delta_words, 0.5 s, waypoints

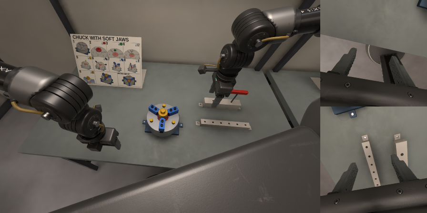R 234 456 361, 0 100 0, 10 0 100, 70. L -200 502 162, 0 100 0, 100 0 -9, 69. Base. Head -17 56. Camera 1475, 0 82 57, 100 0 0

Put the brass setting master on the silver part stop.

R right 17 up 3 away 2 tipaway 0 L left 1 B500500500
